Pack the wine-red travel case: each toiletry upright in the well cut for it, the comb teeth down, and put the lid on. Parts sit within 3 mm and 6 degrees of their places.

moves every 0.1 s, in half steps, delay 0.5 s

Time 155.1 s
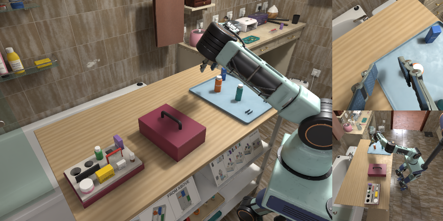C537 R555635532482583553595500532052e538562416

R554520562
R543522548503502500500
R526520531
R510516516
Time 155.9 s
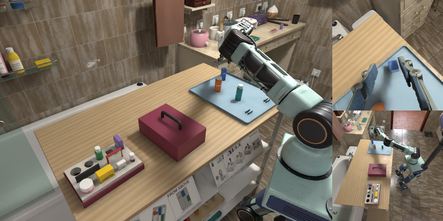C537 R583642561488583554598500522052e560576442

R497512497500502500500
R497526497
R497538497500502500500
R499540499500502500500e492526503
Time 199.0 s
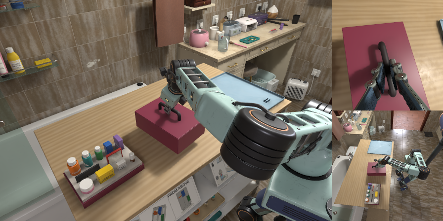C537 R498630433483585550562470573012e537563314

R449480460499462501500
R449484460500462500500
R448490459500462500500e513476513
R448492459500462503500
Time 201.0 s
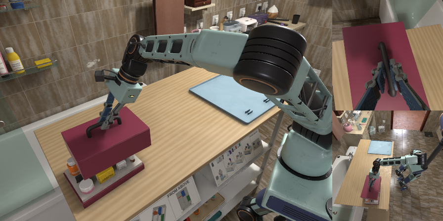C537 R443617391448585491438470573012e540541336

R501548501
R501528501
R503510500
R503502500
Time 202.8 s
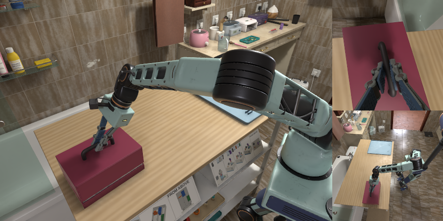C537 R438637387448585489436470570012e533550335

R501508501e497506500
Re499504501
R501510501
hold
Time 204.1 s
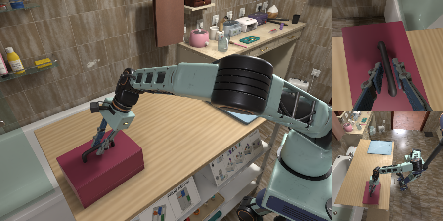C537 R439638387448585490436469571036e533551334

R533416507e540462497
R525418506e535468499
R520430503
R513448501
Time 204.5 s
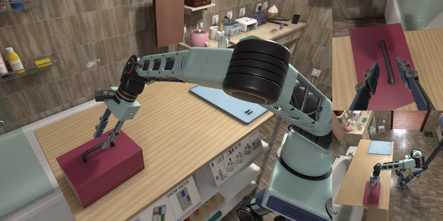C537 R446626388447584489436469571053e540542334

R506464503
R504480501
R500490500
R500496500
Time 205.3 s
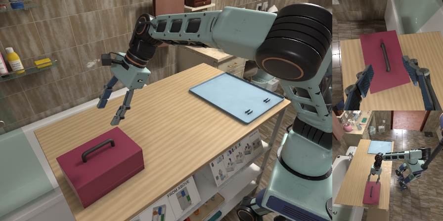C537 R453603390448585489436470571070e550533334

hold
hold
hold
hold
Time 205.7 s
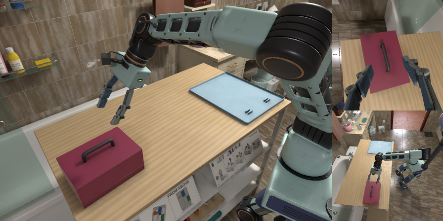C537 R453603390448585489436470571070e550533334

hold
hold
hold
hold
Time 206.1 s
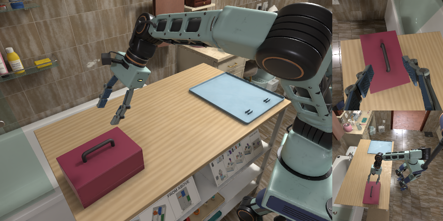C537 R453603390448585489436470571070e550533334

done
